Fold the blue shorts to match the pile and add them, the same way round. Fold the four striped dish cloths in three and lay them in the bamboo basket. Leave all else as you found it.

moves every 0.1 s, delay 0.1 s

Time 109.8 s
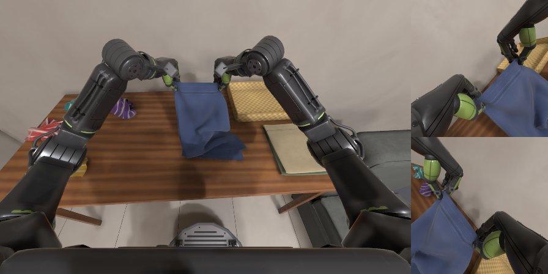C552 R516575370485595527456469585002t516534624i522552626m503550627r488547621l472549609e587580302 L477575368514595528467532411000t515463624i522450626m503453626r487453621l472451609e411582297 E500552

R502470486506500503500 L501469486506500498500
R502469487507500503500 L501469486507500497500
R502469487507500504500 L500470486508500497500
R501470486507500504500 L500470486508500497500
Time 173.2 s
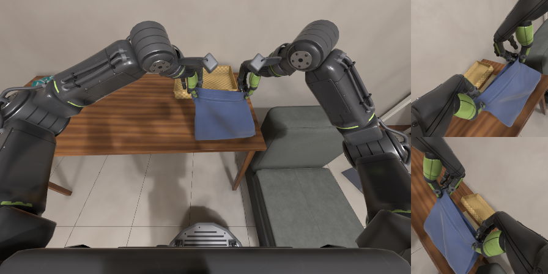C552 R535571354491599515460483590001t514530626i520548619m505546614r487607621l472549609e603574296 L497571352509599514466517407000t514460623i522450626m503451626r487453621l472451609e414554305 E500552

R500490506 L499488507
R500495502502500500500 L499493503502500499500
R500497500
hold
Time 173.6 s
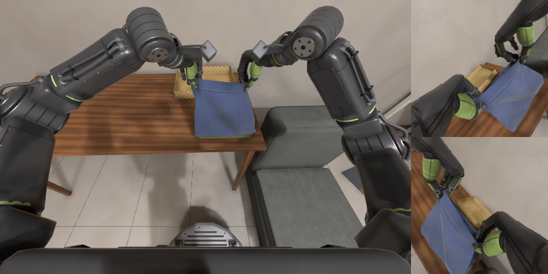C552 R535566358490598518460480589001t514530626i520548619m505546614r487607621l472549609e601572297 L497567356511598518466521408000t514460623i522450626m503451626r487453621l472451609e414553306 E500552

L499498499500500500500
hold
hold
R500499497 L500498498 B501500500
R500499495 L500498496 B503500500
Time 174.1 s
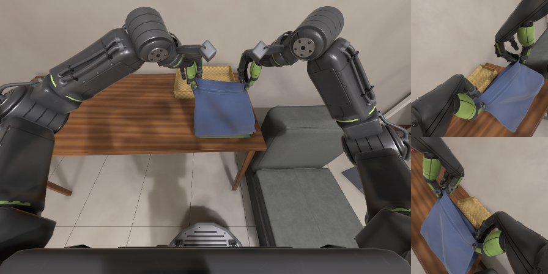C552 R535566358490598518460479589001t514530626i520548619m505546614r487607621l472549609e601572297 L497566356511598518466521408000t514460623i522450626m503451626r487453621l472451609e414553306 E500552

R500499494 L500498494 B505500500
R500499493 L499499493 B507500500
R500499491 L499499491 B509500500
R500499489 L499498489 B510501500
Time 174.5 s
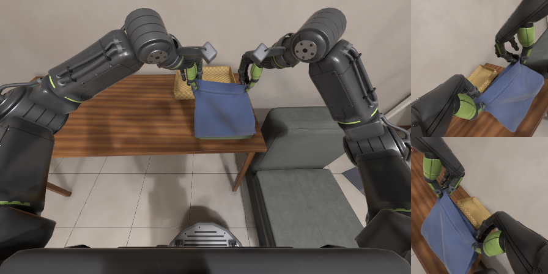C552 R535566355490598518460479589001t514530626i520548619m505546614r487607621l472549609e602572297 L497566354511598518466521408000t514460623i522450626m503451626r487453621l472451609e414553305 E500552

R500499488 L499498488 B511501500
R500498486 L499498486 B512500500
R500498485 L500498485 B514500500
R501499485 L500499485 B514501500
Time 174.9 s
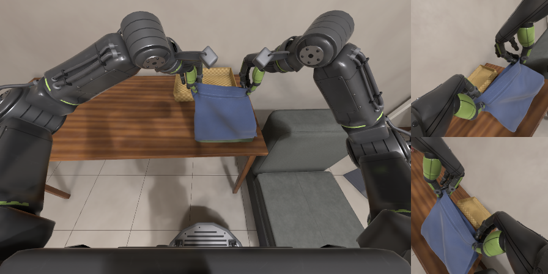C552 R536566350490598518460479589001t514530626i520548619m505546614r487607621l472549609e604573295 L497566349511598519466521408000t514460623i522450626m503451626r487453621l472451609e413553305 E500552

R501499485 L500499485 B515501500
R500499483 L499499483e498497499 B516500500
R500498482e507499495 L499498483e497496500 B517500500
R501499483 L500499483e498497499 B516501501
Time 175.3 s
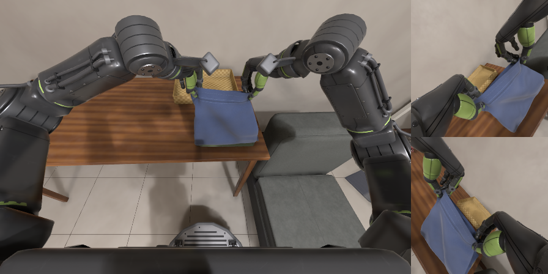C552 R536566344490598518460479589001t514530626i520548619m505546614r487607621l472549609e606573293 L497566342511598519466521408000t514460623i522450626m503451626r487453621l472451609e412552304 E500552

R501498483 L500498482 B516501500
R500499482 L499499482 B516501500
R500498483 L500498483 B516500500
R500499484 L500499484 B516500500
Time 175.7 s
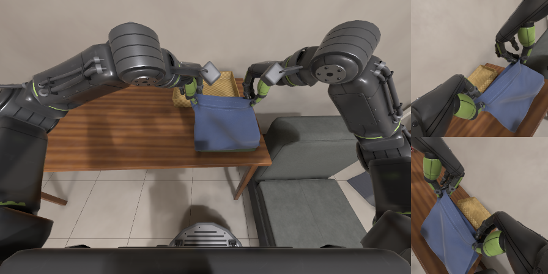C552 R536566337490598518460479589001t514530626i520548619m505546614r487607621l472549609e608573292 L497566335511598519466521408000t514460623i522450626m503451626r487453621l472451609e412552304 E500552

R501499485 L500499484 B515501500
R501498486 L500498485 B514501500
R499498486 L499498486 B513500500
R500498487 L499498487 B512500500
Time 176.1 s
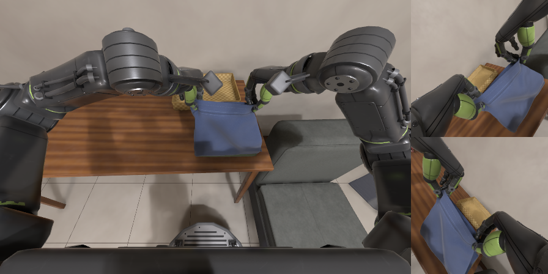C552 R536566331490598518460479589001t514530626i520548619m505546614r487607621l472549609e609573290 L498566329511598519466521408000t514460623i522450626m503451626r487453621l472451609e412551304 E500552

R501499489 L500499489 B510501501
R500499490 L500499490 B509501501
R499498491 L499498491 B507500500
R500498494 L499498493 B505500500
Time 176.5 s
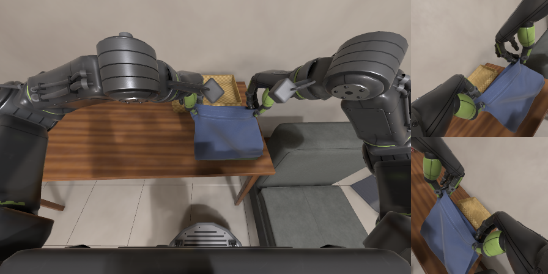C552 R536566326490598518460479589001t514530626i520548619m505546614r487607621l472549609e610572290 L498566325511598519466521408000t514460623i522450626m503451626r487453621l472451609e413550305 E500552

R501499495 L500499495 B504500500
hold
hold
hold
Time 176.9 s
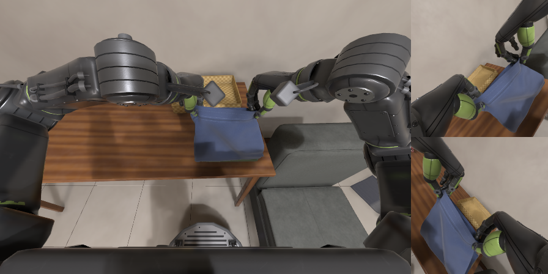C552 R537566325490598518460479589001t514530626i520548619m505546614r487607621l472549609e610572290 L498566324511598518466521408000t514460623i522450626m503451626r487453621l472451609e413550305 E500552

hold
L499499499
hold
R500497501501500500500 L499497501501500500500
R500494503 L499494503502500499500
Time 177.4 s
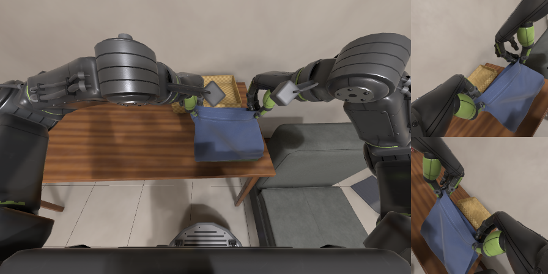C552 R537566325490598518460479589001t514530626i520548619m505546614r487607621l472549609e610572291 L498566324511598518466521408000t514460623i522450626m503451626r487453621l472451609e413550305 E500552

R500489506503500501500 L499490507503500499500
R500486510505500502500 L499486511504500498500
R500483513506500503500 L499483513505500498500
R501482514506500503500 L499481514506500498500
